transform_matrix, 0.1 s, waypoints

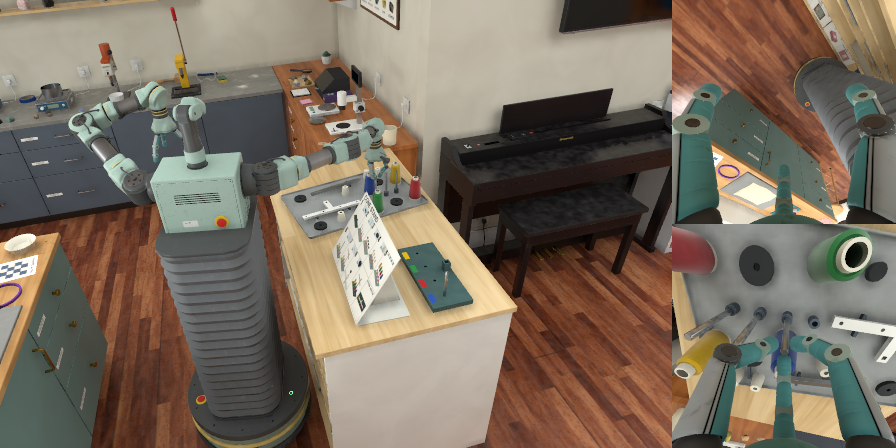R 517 -650 131, 4 -4 -100, 0 100 -4, 16, tips 0 -16 146, 14 8 146, -14 8 147. L 404 205 378, 0 0 -100, 0 -100 0, 142, tips 0 82 147, 71 -41 147, -71 -41 147. Base. Camera -1429 -429 1232, 82 -1 -57, -5 -100 -5
right matrix: -0.999 0.002 0.040 0.517 0.001 0.999 -0.038 -0.650 -0.040 -0.038 -0.998 0.131; gripper: 0.016; thumb: 0.000 -0.016 0.146; index: 0.014 0.008 0.146; middle: -0.014 0.008 0.147
left matrix: 1.000 0.000 -0.002 0.404 0.000 -1.000 0.001 0.205 -0.002 -0.001 -1.000 0.378; gripper: 0.142; thumb: 0.000 0.082 0.147; index: 0.071 -0.041 0.147; middle: -0.071 -0.041 0.147
base: 0.000 0.000 0.000

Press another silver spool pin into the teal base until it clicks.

right matrix: -0.999 0.003 0.049 0.516 0.001 0.999 -0.034 -0.650 -0.049 -0.034 -0.998 0.121; gripper: 0.000; thumb: 0.000 -0.009 0.146; index: 0.008 0.005 0.147; middle: -0.007 0.004 0.147
left matrix: 1.000 0.000 -0.001 0.403 0.000 -1.000 0.000 0.205 -0.001 0.000 -1.000 0.378
